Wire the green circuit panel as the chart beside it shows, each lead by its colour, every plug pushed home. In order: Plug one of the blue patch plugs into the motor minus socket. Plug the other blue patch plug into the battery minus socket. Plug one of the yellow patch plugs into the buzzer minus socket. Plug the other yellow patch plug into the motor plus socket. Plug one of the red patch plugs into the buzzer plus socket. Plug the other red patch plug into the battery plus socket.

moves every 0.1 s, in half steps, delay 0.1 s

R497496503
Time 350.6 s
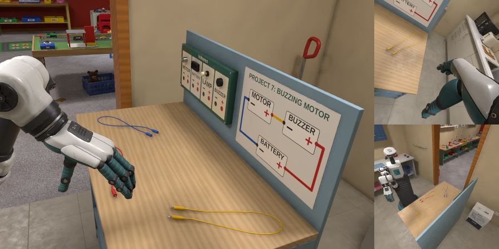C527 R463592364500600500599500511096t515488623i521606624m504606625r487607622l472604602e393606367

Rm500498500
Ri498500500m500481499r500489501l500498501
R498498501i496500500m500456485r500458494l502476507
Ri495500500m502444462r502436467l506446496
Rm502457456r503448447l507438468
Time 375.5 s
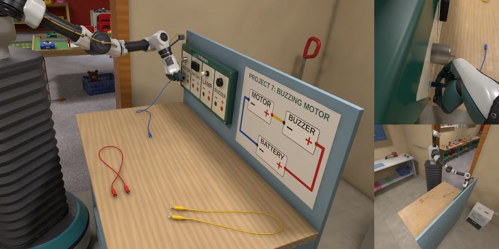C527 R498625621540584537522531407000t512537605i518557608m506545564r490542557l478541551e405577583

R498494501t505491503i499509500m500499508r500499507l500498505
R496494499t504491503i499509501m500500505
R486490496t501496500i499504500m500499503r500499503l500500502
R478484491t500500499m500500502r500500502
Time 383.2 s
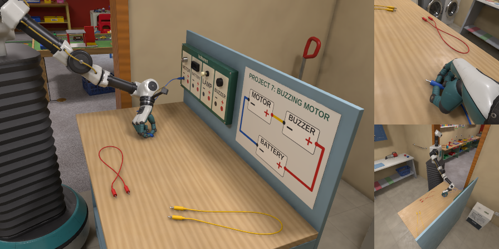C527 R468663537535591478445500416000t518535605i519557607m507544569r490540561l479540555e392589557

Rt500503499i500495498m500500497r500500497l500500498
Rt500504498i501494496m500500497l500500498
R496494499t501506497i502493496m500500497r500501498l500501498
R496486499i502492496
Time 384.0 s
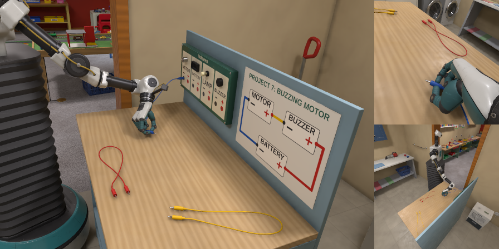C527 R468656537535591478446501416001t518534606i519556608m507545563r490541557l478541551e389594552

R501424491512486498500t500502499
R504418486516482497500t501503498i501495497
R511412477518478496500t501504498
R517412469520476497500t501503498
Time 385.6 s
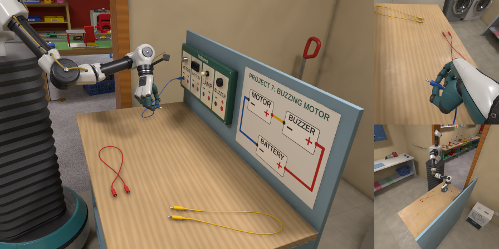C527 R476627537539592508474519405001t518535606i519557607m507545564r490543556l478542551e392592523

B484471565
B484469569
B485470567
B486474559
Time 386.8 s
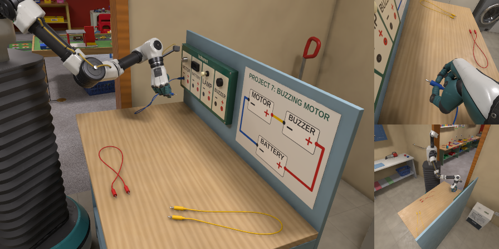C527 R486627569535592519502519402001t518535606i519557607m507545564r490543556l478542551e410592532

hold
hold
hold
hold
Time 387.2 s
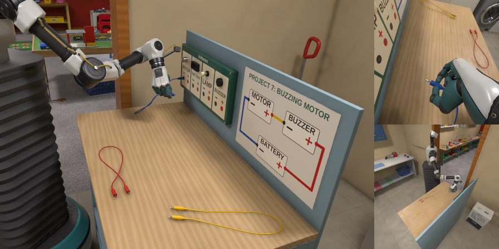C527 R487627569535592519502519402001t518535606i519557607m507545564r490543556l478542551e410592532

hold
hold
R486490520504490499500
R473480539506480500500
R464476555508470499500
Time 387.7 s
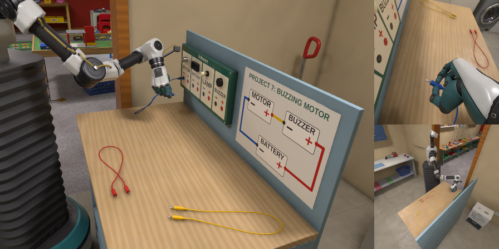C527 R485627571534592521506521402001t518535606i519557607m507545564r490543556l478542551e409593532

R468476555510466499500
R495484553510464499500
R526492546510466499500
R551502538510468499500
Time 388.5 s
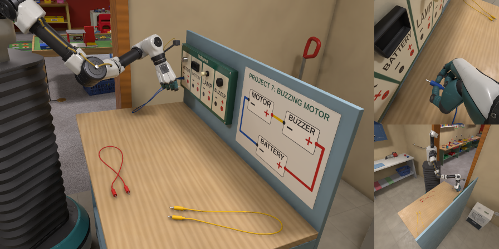C527 R492625588523588542541531414001t518534606i519556607m507545564r490543556l478542551e411591538

Rt500504498i501495497
Rt500501499i500497498
R497496499
R497496499500498500500
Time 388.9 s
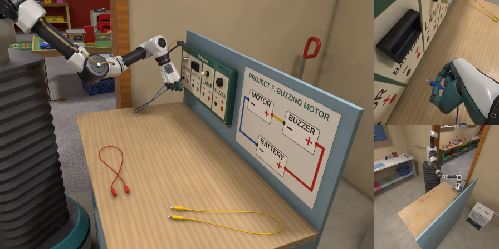C527 R494625588523588542541531414001t518534606i519556607m507545563r490543556l478542551e411591539

Ri501497498m500500501
hold
hold
R512496504500498500500
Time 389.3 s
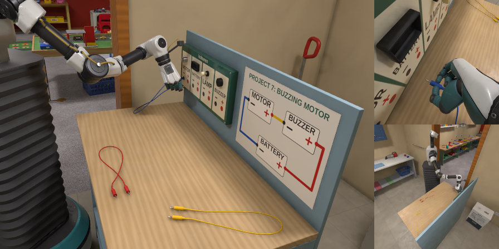C527 R494625588522588542541531414001t518534606i519556607m507545564r490543556l478542551e411590539

R527494510499496503500t500503499i500495498
R535494516498494505500
R533494516498494505500
R528496514
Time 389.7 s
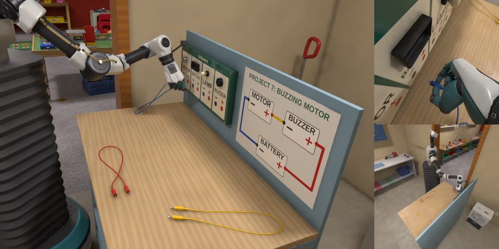C527 R500625590519589542543531415001t518534606i519556607m507545564r490543556l478542551e414587546

R522496509
R515496506
R510494503
R505496502
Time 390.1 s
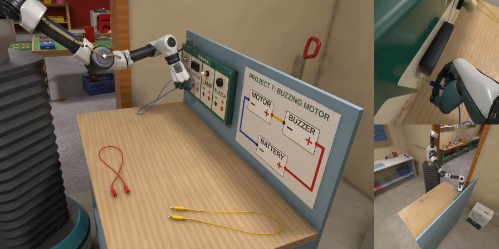C527 R504625593518589542544531416001t518534606i519556607m507545564r490543556l478542551e415583551

R505496502
R505496502
R507494502
hold
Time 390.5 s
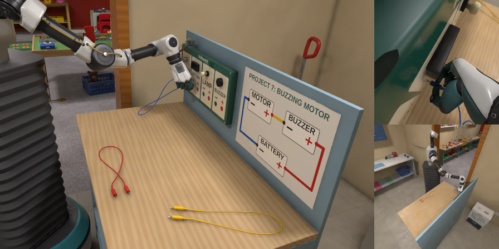C527 R506625593518589542544531415001t517534606i519556607m507545564r490543556l478542551e415582553

hold
R498496501t501504498i501495497
Rt501505498i501494497m500500499
Rt502506497i502493496
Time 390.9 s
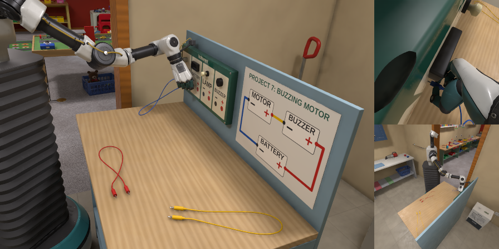C527 R506625593518589542544531415001t517534606i519556607m507545564r490543556l478542551e415581554

R498496501501500496500t502512494i502488493m500500501
R498496501505504490500t503519489i504482487r500500501l500500501
R498496501508506487500t503521487i503479484m500500501
R499494503507508485500t503522487i502477482m500500499r500501500l501500500
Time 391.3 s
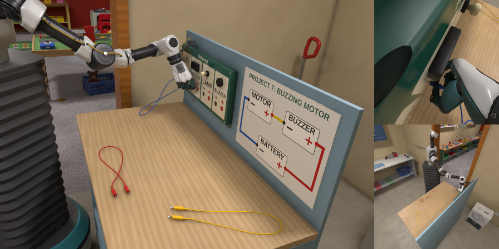C527 R507625593522587543543531415000t517536605i521557608m507545564r490543557l478542552e415584552

R501494502506510487500l500500499
R503494503505512490500t504518489i504481486m500500498r500501498
R506492506502514495500t504517490i504481487
R511492507501514497500t505520488i505480485
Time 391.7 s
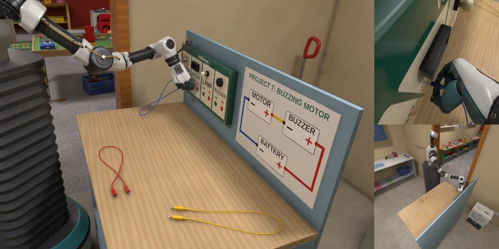C527 R507625594531584545540531414000t517536606i519556608m507545563r490543556l478542551e413585552

R513492506500516500500t505522486i505478482
R515492506500516500500
R515492506500516500500
R515492507501514497500
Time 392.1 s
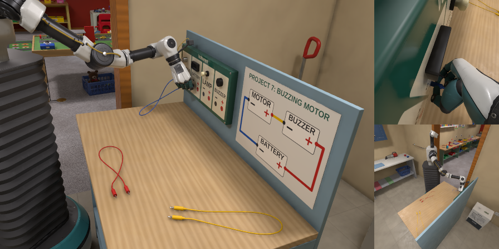C527 R509625595535584541531531410000t515536606i519556608m507545562r490543556l478542551e414581558

R515494507501514497500
R515494507499512498500
R515494507499510498500
hold
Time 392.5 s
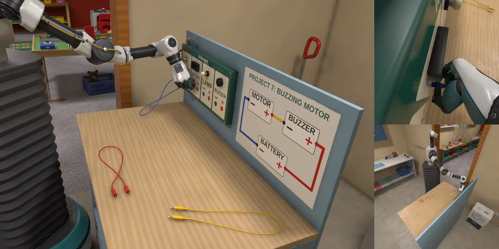C527 R509625595539584538523531408000t514536605i519557609m507545562r490543556l478542551e414578562

hold
hold
R510494503t504511494i503487492
R505494502t501500500i500499500
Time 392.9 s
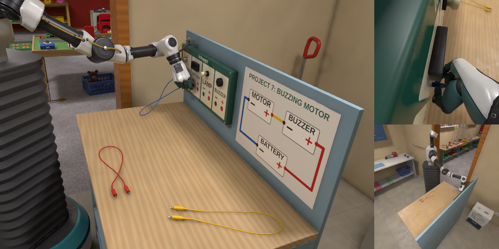C527 R509625595540584537522531407000t513536605i518557609m507545562r490543556l478542551e414578562

R503494501t500498500i500502500
R496496499t501496500i500504500
Rt501492501i499509499m500499503r500499502l500500501
R489496498t503491502i499509499m500498507r500496504l501497503
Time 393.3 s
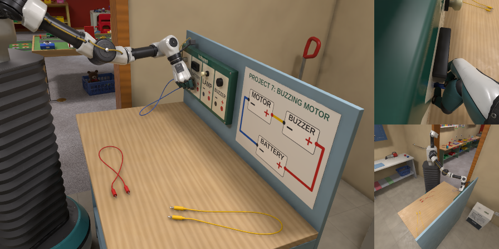C527 R510625595540584537522531407006t513532605i518561608m507544563r490543556l478542551e414580561

R484488495t503497501i499505499m500498507r500499505l501499504
R476482491i500501500m500499507r500497505l501498506
R467474484t502502500i500499500m500501506r500500506
R460470482i500499500l501499504
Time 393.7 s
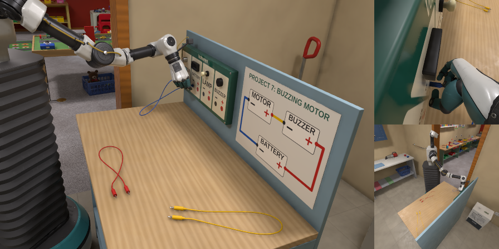C527 R506623594540584537522531407010t516529606i517566608m507543572r490540562l478539557e413583557

R455466479r500501503
R453464480r500500502
R456466483t501503499i501496499r500500501
R461472486t500501500i500499500l500500501
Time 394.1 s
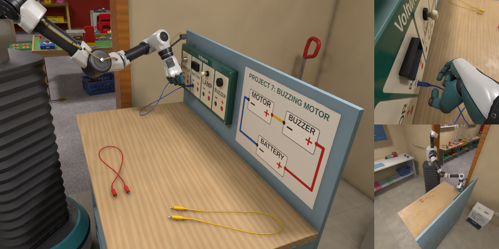C527 R498617590540584537522531407010t517529606i518565608m507544574r490540566l479539559e411588547

R476480491t501504498i501496498m500500499r500500499l500500499
R488490496t500499500i500500501m499500501r500500501l500500501
Rt500502499i500497499m500500499r500500499l500500499
Rt499499501i499501501m500500501r500500501l500500501
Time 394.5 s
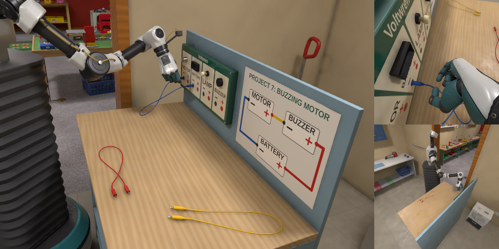C527 R495615589540584537522531407006t518531605i518562607m506544573r490540566l479539559e411589544

hold
B499499500
Ri500501500 B497496498
B495492497
B492487495
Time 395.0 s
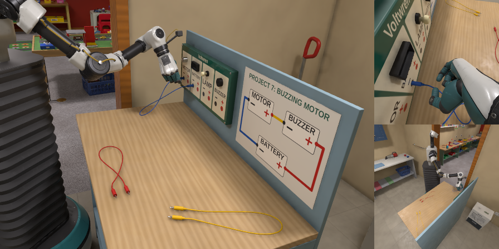C527 R496615588540584537521531407007t517531606i518563608m507544574r490540566l478539560e412589542

B488483493
B485479491
R498496494500500500500 B483476490
B481473489
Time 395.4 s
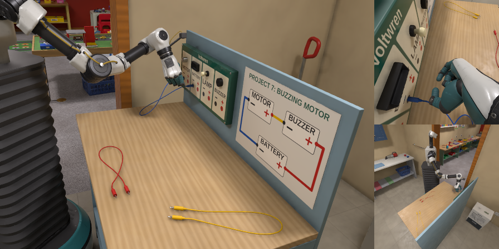C527 R502615575541584536519531407007t517531606i518564608m507544574r490540566l478539560e417589531

B479470488
B477468487
B476465486
B475464486
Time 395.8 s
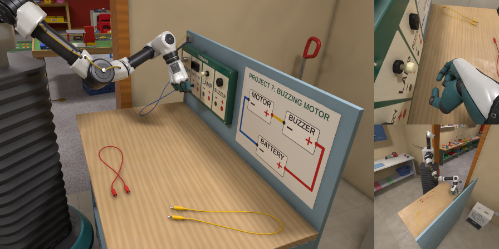C527 R510615555542584534516531406007t517531606i518564608m507544574r490540566l478539560e424589513

B474463485
B474463485
B474464485
B475464485
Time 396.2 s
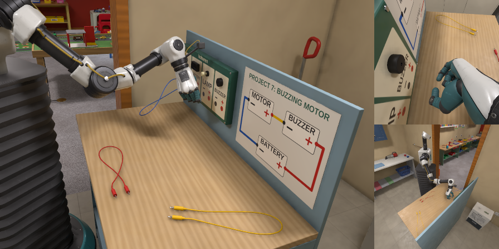C527 R519615529544584533512531406007t517531606i518564608m507544574r490540566l478539560e431589491

B476466486
B477468487
B479470488
B481473489
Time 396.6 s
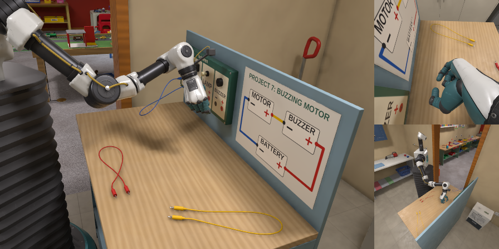C527 R526615505545584531508531405007t517531606i518564608m507544574r490540566l478539560e437589472

R497496503 B483476490
B486480492
B489484493
B491488495
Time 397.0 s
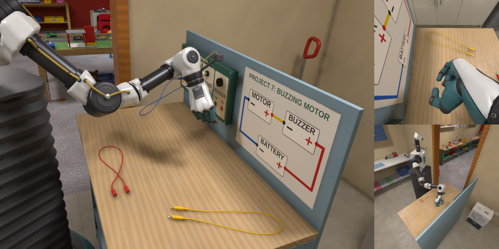C527 R530615489546584530506531405007t517531606i518564608m507544574r490540566l478539560e440589459

B494492497
B498496499
B499497499
B498495498
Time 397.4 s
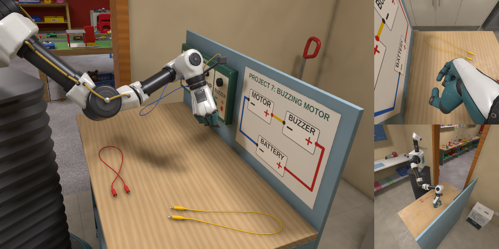C527 R532615484546584530505531405007t517531606i518564608m507544574r490540566l478539560e441589456

B495490496
B493485494
B490480493
B489476491
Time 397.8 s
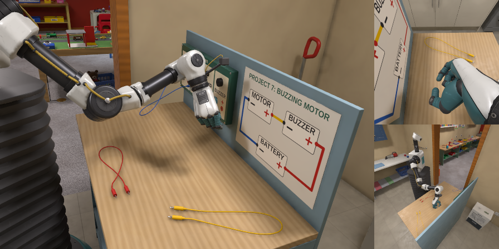C527 R534615478546584528503530405007t517531606i518564608m507544574r490540566l478539560e444589448

B487472490
B485470489
B483467488
B483465486
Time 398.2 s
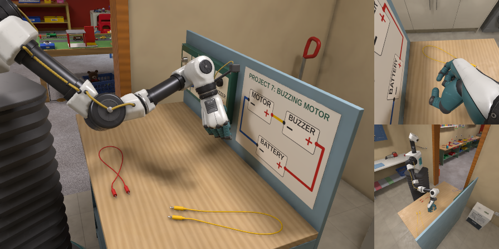C527 R540615460547584527501531405007t517531606i518564608m507544574r490540566l478539560e449589433

B482462485
B481460485
B480459485
B480459485
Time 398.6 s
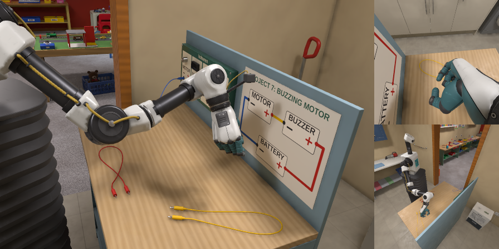C527 R548615436548584525497531405007t517531606i518564608m507544574r490540566l478539560e456589412

B480461485
R494494502 B481462485
B482463486
B483464486
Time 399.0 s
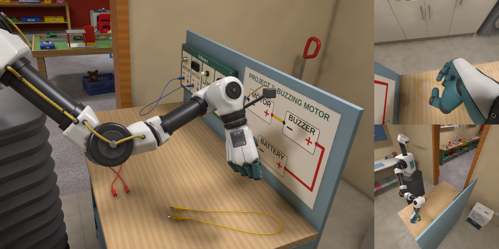C527 R554615410549584523492531405007t517531606i518564608m507544574r490540566l478539560e461589391

B484467487
B485470488
B487474490
B489477492
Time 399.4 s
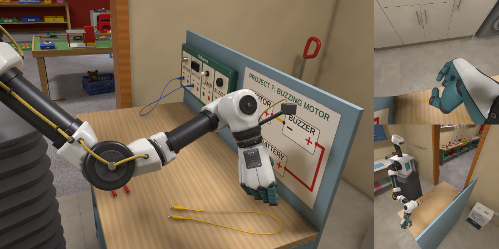C527 R558615389550584521489531406007t517531606i518564608m507544574r490540566l478539560e464589374

B491481493
B493486495
B496490496
hold
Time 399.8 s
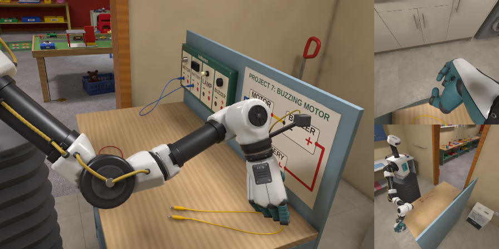C527 R560615378551584521487531406007t517531606i518564608m507544574r490540566l478539560e466589366

hold
hold
hold
hold
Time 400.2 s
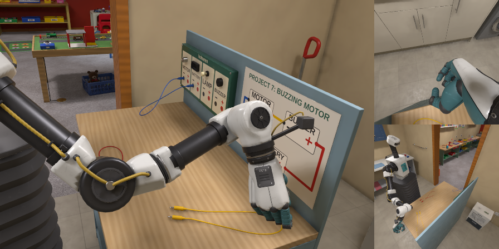C527 R560615377551584520487531406007t517531606i518564608m507544574r490540566l478539560e466589366

hold
hold
hold
hold
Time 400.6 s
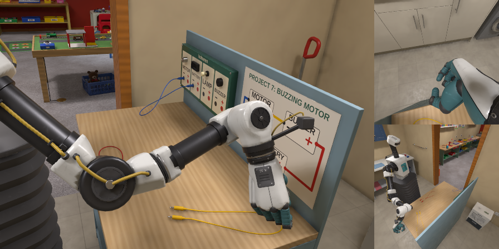C527 R560615377550584520487531406007t517531606i518564608m507544574r490540566l478539560e466589366

hold
hold
hold
R486502509500482513500
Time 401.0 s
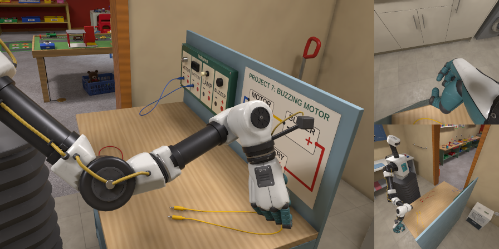C527 R560615377551584520487531406007t517531606i518564608m507544574r490540566l478539560e466589366

R472510518500462525500
R464516525501442534500
R460518526504434537500
R461518528507428538500
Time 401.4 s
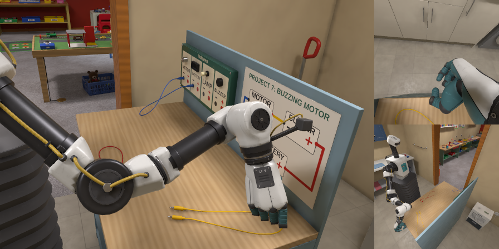C527 R554618381525591533512531406007t517531606i518564608m507544574r490540566l478539560e466589362

R463520527507426538500
R465520529509424533500
R465518529510424530500
R467518528514422527500
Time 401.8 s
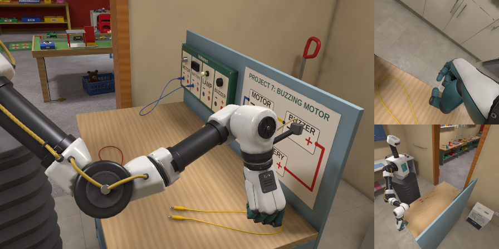C527 R546623387485590540547542422007t517531606i518564608m507544574r490540566l478539560e466587358

R467518528515422526500
R468518530518422521500
R466518531521422518500
R464518531524422515500
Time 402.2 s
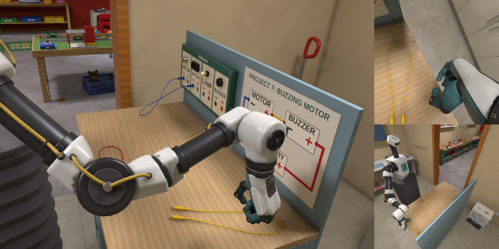C527 R539627392452581533570558459007t517531606i518564608m507544574r490540566l478539560e468586359

R464520529525422512500
R464518529528424507500
R462520532531424504500
R460518533534424501500
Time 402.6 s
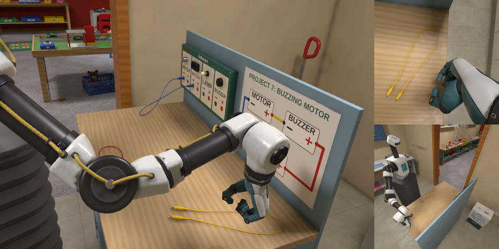C527 R532631397434573518575566508007t517531606i518564608m507544574r490540566l478539560e468586361

R459518533535424498500
R456518532539426495500
R454520533542428492500
R453520531545430489500
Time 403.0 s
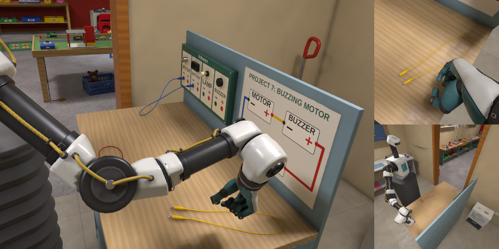C527 R524635403430572501559556558007t517531606i518564608m507544574r490540566l478539560e467587361

R452520531545434484500
R450522532549436481500
R448524533550440479500
R453528529547446477500
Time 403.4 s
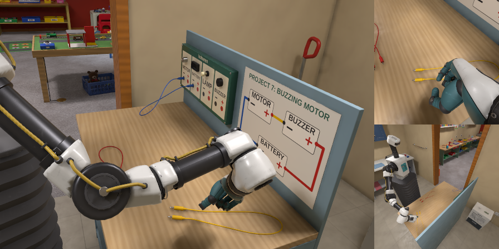C527 R515640409439579497531528591007t517531606i518564608m507544574r490540566l478539560e464590359

R458534525542454479500
R472540516534466482500
R484540508525478487500
R492528503514488493500
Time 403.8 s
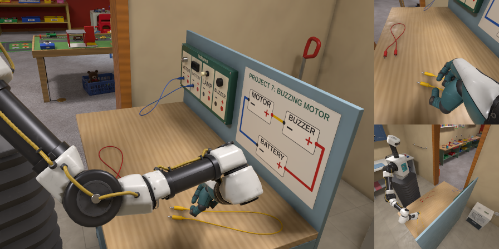C527 R510648412449586503509502600007t517531606i518564608m507544574r490540566l478539560e461593359

hold
hold
hold
R481510506
R464524512
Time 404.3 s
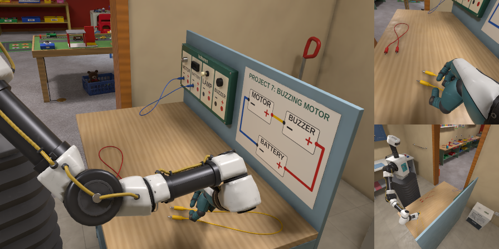C527 R510650413450586504507500600007t517531606i518564608m507544574r490540566l478539560e461593360

R455536517
R461536515499502498500
R472536512
R485534505
